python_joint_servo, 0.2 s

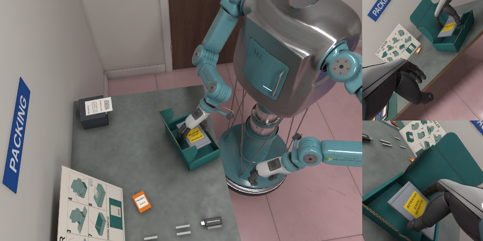R joints 35 6 -56 105 -7 -102 60, 444 -22 94, 1 -6 -100, 99 -13 1, 81, tips 16 0 125, 21 96 125, 4 97 126. L joints 40 84 -57 131 53 -44 26, 384 300 146, 2 4 -100, -87 50 0, 41, tips 15 -19 124, 21 -75 126, 4 -75 125. Torso joints 369. Base. Camera 864 509 1211, -31 -45 -84, -81 59 -2
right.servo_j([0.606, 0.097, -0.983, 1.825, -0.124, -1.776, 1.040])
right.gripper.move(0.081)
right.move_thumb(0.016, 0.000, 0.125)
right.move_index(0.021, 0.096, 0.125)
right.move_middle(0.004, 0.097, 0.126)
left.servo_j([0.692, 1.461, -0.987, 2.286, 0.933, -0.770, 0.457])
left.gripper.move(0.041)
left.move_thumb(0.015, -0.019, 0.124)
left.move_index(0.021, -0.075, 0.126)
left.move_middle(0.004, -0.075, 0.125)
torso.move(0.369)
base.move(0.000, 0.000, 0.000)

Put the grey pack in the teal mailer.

right.servo_j([0.570, 0.100, -1.000, 1.759, -0.154, -1.695, 1.073])
right.gripper.move(0.067)
right.move_thumb(0.017, 0.014, 0.126)
right.move_index(0.020, 0.085, 0.126)
right.move_middle(0.004, 0.095, 0.126)
left.move_thumb(0.015, -0.020, 0.125)
